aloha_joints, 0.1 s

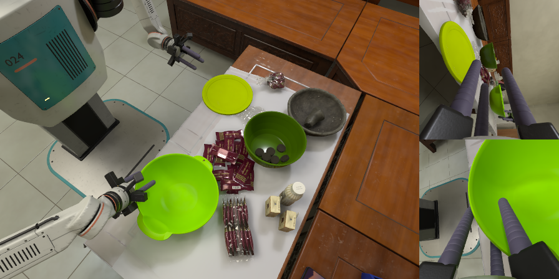R joints 51 66 96 129 -78 -53 -56, 369 -74 85, -10 65 -76, 87 43 25, 53. L joints 83 133 20 117 69 -73 104, 218 478 111, 100 -7 -4, 4 0 100, 47. Torso joints 442. Camera 692 -148 847, -26 39 -88, 84 55 -1
[1.445, 2.320, 0.356, 2.048, 1.209, -1.274, 1.819, 0.40, 0.892, 1.147, 1.676, 2.257, -1.364, -0.923, -0.974, 0.45, 0.442]

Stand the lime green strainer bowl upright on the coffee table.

[1.445, 2.320, 0.356, 2.048, 1.209, -1.274, 1.819, 0.40, 0.897, 1.155, 1.678, 2.262, -1.355, -0.926, -0.978, 0.45, 0.442]
